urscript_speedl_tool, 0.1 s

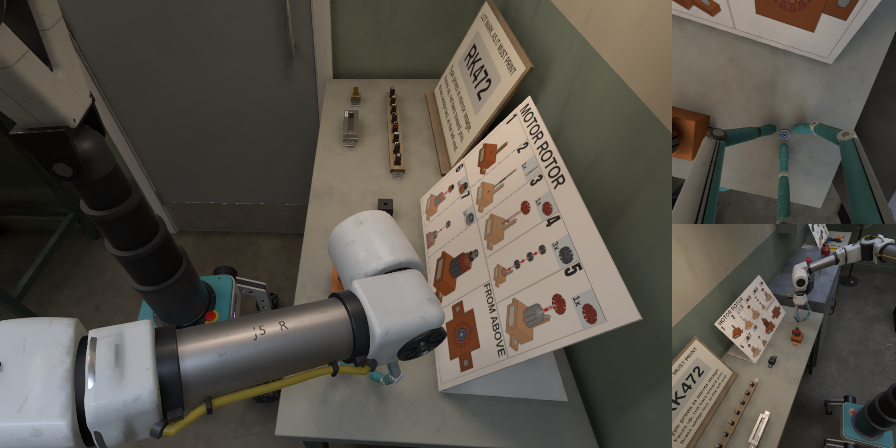R 28 598 225, 0 100 0, -32 0 -95, 28, tips 0 -20 199, 18 11 199, -18 10 200. Base. Camera 610, -2 75 66, 100 3 0

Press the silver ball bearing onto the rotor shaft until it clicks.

speedl(in_tool([0.000, 0.000, 0.000, 0.00, 0.00, 0.00]), a=5)
rq_move(219)
set_thumb([0.000, 0.022, -0.001])
set_index([-0.026, -0.015, 0.005])
set_middle([0.024, -0.008, 0.002])
set_base([0.000, 0.000, 0.00])
